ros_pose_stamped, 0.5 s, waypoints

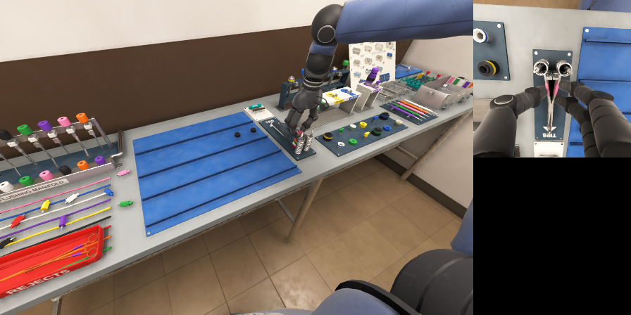R 677 -420 83, 0 1 -100, -18 98 1, 14, tips 0 -19 176, 15 20 178, -15 15 178. Base. Head -14 44. Camera 135 -27 538, 69 -17 -70, -24 -97 0
pose: {position: {x: 0.6770, y: -0.4198, z: 0.0827}, orientation: {x: -0.093, y: 0.996, z: 0.006, w: 0.002}}
gripper: {position: 0.0144}
thumb: {thumb_x: 0.0000, thumb_y: -0.0195, thumb_z: 0.1763}
index: {index_x: 0.0152, index_y: 0.0204, index_z: 0.1780}
middle: {middle_x: -0.0152, middle_y: 0.0145, middle_z: 0.1778}
base: {forward: 0.0000, left: 0.0000, turn_left: 0.000}
head: {pan: -0.246, tilt: 0.770}

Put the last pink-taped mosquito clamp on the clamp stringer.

pose: {position: {x: 0.6771, y: -0.4197, z: 0.0829}, orientation: {x: -0.093, y: 0.996, z: 0.007, w: 0.002}}
gripper: {position: 0.0245}
thumb: {thumb_x: 0.0000, thumb_y: -0.0252, thumb_z: 0.1766}
index: {index_x: 0.0152, index_y: 0.0260, index_z: 0.1782}
middle: {middle_x: -0.0152, middle_y: 0.0201, middle_z: 0.1780}
head: {pan: -0.244, tilt: 0.771}
